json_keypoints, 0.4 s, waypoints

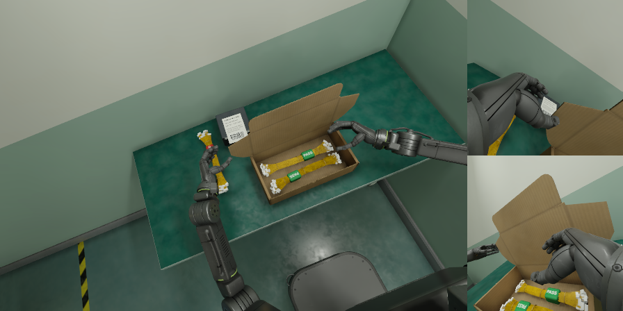R 549 -101 171, 8 95 -30, 97 0 26, 48, tips 12 9 105, 17 70 106, 3 70 106, -10 70 102, -23 72 92. L 637 254 203, 45 -85 -28, -88 -47 0, 47, tips 13 -10 105, 18 -69 105, 3 -69 105, -11 -70 102, -23 -72 92. Base. Camera 258 233 1002, 41 -1 -91, -35 -93 -14
{"right": {"points": [539.2, -214.9, 207.2, 516.3, -100.9, 162.0, 582.4, -101.1, 179.6], "thumb": [12.4, 8.8, 104.7], "index": [17.5, 70.0, 105.7], "middle": [3.5, 69.8, 105.7], "ring": [-10.4, 70.0, 101.9], "little": [-23.2, 71.7, 91.6]}, "left": {"points": [582.7, 355.6, 236.3, 607.5, 238.2, 202.9, 666.5, 269.7, 203.0], "thumb": [12.6, -9.6, 104.6], "index": [17.6, -69.4, 105.5], "middle": [3.0, -69.0, 105.3], "ring": [-11.0, -70.5, 102.1], "little": [-23.3, -71.9, 91.8]}, "base": [0.0, 0.0, 0.000]}

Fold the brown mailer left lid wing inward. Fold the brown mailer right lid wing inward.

{"right": {"points": [519.1, -269.6, 167.7, 511.4, -145.8, 153.7, 578.3, -159.9, 160.3], "thumb": [12.6, 8.1, 104.7], "index": [17.5, 69.8, 105.7], "middle": [3.5, 69.9, 105.7], "ring": [-10.4, 70.1, 101.9], "little": [-23.2, 71.8, 91.6]}, "left": {"points": [582.5, 355.5, 236.0, 607.4, 238.0, 202.7, 666.4, 269.6, 202.8], "thumb": [12.7, -9.6, 104.6], "index": [17.6, -68.9, 105.4], "middle": [3.0, -69.1, 105.3], "ring": [-11.0, -70.5, 102.0]}}
